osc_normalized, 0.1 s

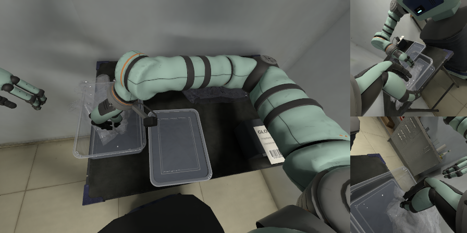R 437 44 78, 12 0 -99, 1 100 0, 1, tips 13 29 105, 18 42 105, 3 42 105. L 483 192 173, 0 0 -100, 26 96 0, 36, tips 13 -15 104, 17 -64 105, 4 -64 105. Base. Head -20 44. Camera 218 -27 462, 44 -25 -86, -33 -94 10

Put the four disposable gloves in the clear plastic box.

[-0.041, 0.004, -0.052, -0.003, 0.048, -0.013, 1.00, 0.000, 0.000, 0.000, 0.000, 0.000, 0.000, 0.000, 0.000, 0.000, 0.000, 0.000, 0.000, 0.000, 0.000, 0.000, 0.10, 0.000, 0.000, 0.000, 0.000, 0.000, 0.000, 0.000, 0.000, 0.000, 0.000, 0.000, 0.000, 0.000, 0.000]
